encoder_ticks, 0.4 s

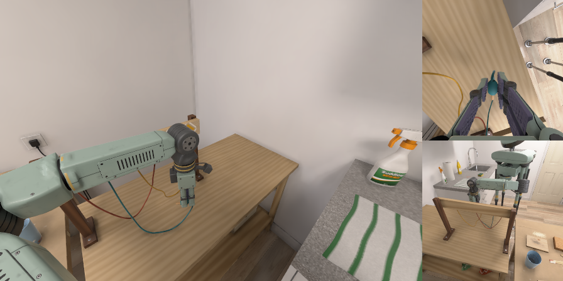R joints -47 110 81 121 69 89 25, 605 -112 902, 0 2 -100, -98 18 0, 19. Torso joints 607. Base. Camera 238 -37 1360, 78 -35 -51, -41 -91 0
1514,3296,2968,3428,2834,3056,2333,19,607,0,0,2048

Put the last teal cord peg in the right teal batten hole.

1601,3307,2857,3239,2802,3212,2840,0,607,0,0,2048
